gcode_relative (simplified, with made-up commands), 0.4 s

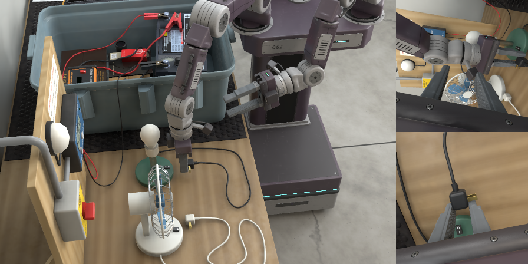R 428 -456 667, 0 0 -100, 100 0 0, 25. L 404 -310 882, 23 -96 -18, 5 20 -98, 46. Camera 1589 -517 2036, -69 6 -72, 11 99 -2

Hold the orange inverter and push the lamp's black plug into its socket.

T1 G91 G1 X-0.7 Y16.5 Z74.2 A2.2 B-0.2 C-3.0 S0.0
T2 G91 G1 X2.0 Y-10.4 Z-1.2
